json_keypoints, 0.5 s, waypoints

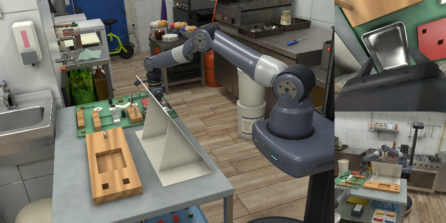R 421 -539 899, 1 0 -100, 0 -100 0, 100. Base. Camera 717 849 1556, -22 -87 -43, -96 28 -8
{"arm": {"points": [420.0, -539.1, 1018.7, 420.7, -479.1, 898.8, 420.8, -598.8, 898.7]}, "base": [0.0, 0.0, 0.000]}

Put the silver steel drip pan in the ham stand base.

{"arm": {"points": [420.1, -539.2, 1026.2, 420.4, -483.5, 906.1, 420.5, -595.1, 906.2]}, "base": [-0.1, 0.1, 0.000]}
